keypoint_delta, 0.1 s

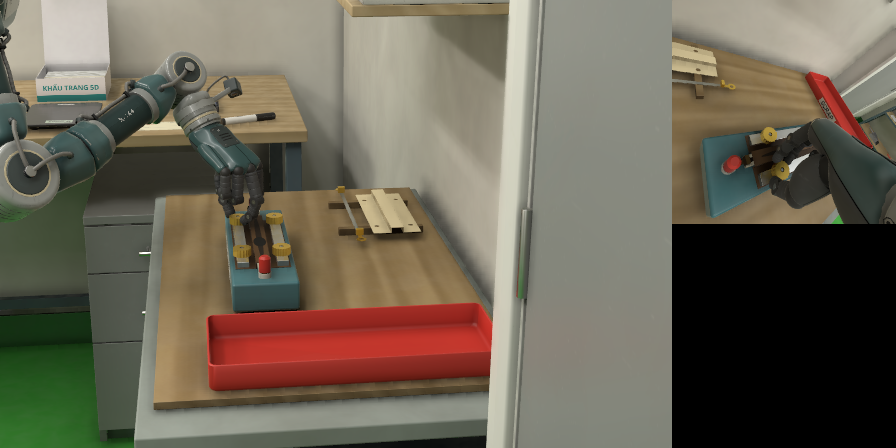R -146 540 1635, 1 100 0, 79 -1 -62, 19, tips 15 27 124, 24 58 126, 6 64 126, -10 40 66, -21 39 60. Base. Camera 623, 0 32 95, 100 0 0

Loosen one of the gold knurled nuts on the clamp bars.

R499501500513500486483501510t502523493i497488495m500485494r500500498l500500498 B500500500
